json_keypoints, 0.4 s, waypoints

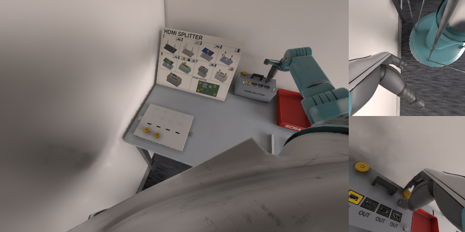R 400 -738 952, 0 1 -100, 57 -82 -1, 18, tips 16 26 124, 16 72 126, 6 44 74. L -22 257 644, -71 0 -70, -70 3 71, 96, tips 15 12 123, 21 -106 124, 4 -106 125. Base. Head -26 57. Camera 95 -30 1480, 49 -23 -84, -43 -90 0
{"right": {"points": [399.9, -739.4, 1071.7, 388.9, -722.8, 951.9, 410.4, -753.5, 951.5], "thumb": [16.1, 25.6, 124.4], "index": [15.5, 72.5, 126.2], "middle": [6.2, 43.6, 74.1]}, "left": {"points": [63.4, 257.0, 728.4, -62.7, 258.3, 685.4, 18.7, 255.0, 602.8], "thumb": [15.1, 12.0, 123.1], "index": [21.2, -105.7, 124.2], "middle": [4.1, -106.2, 125.3]}, "base": [0.0, 0.0, 0.000], "head": [-0.445, 1.001]}

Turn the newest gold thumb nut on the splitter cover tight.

{"right": {"points": [377.7, -748.8, 1070.7, 366.4, -732.5, 950.9, 387.0, -762.1, 950.4], "thumb": [15.5, 24.7, 124.6], "index": [15.0, 66.9, 124.4], "middle": [5.9, 43.9, 73.2]}, "left": {"points": [63.4, 256.4, 728.1, -62.9, 258.0, 685.6, 18.2, 255.0, 602.7]}, "base": [-0.4, 0.5, -0.001], "head": [-0.443, 1.001]}
